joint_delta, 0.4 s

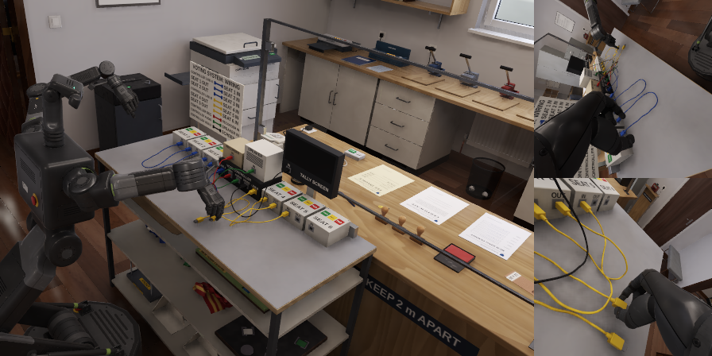R joints 116 41 -124 104 78 -96 141, 484 -299 896, 0 0 -100, 16 -99 0, 3, tips 15 34 124, 16 59 125, 7 44 64, -10 41 57, -22 41 52. L joints 120 68 -99 76 130 -82 -86, 506 399 1074, 34 0 -94, 0 100 0, 20, tips 15 -22 125, 15 -71 126, 6 -43 74, -10 -40 66, -21 -39 59. Torso joints 245. Base. Camera -446 -1497 1941, 62 62 -49, 74 -67 9

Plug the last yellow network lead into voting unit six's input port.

R520500515492514480481497t502518493i503482493m500501498r499502499l500501498 L500500500500500500500501t500500500i500501500m500500500r500500500l501500499 B500500500
